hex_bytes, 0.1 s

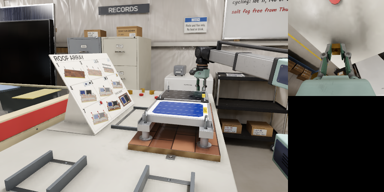R 338 237 1174, 0 100 0, -67 0 74, 25. Base. Camera 1157, 0 22 98, 100 0 0

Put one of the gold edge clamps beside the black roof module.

8427DB7477FF7FF6DDD67800800800
